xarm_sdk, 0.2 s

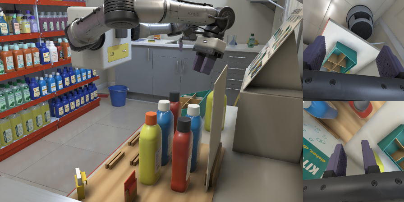R 554 -274 283, -21 -28 -93, -81 59 0, 30. L 370 320 268, 0 0 -100, 91 42 0, 94. Camera 716 -1134 461, -35 88 -32, 93 37 2
right.set_servo_cartesian([554.2, -273.6, 282.9, 179.7, -20.8, -126.2])
right.set_gripper_position(272)
left.set_servo_cartesian([369.6, 320.1, 267.7, -180.0, 0.0, 115.1])
left.set_gripper_position(850)

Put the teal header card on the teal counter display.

right.set_servo_cartesian([579.9, -317.4, 316.0, 180.3, -25.2, -115.5])
left.set_servo_cartesian([369.5, 320.0, 267.9, -180.0, 0.0, 115.1])
